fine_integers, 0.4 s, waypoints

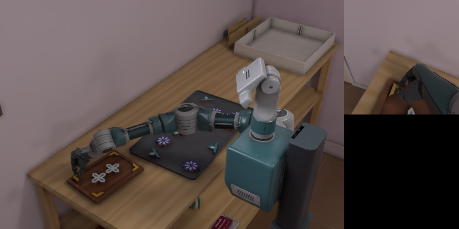R 687 239 878, 6 25 -97, 99 -13 3, 0, tips 15 36 124, 16 55 125, 6 45 62, -10 43 56, -22 42 51. Base. Camera -396 1088 2091, 48 -66 -58, -81 -59 0
68706,23921,87750,-22330,-19640,-3167,0,1495,3583,12415,1615,5543,12518,646,4508,6239,-1034,4327,5554,-2190,4167,5086,0,0,0

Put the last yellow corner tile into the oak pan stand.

68738,23962,87484,-22329,-19652,-3162,0,1652,4472,12101,1703,4785,12301,642,4512,6233,-1012,4277,5561,-2137,4123,5143,-1,3,0
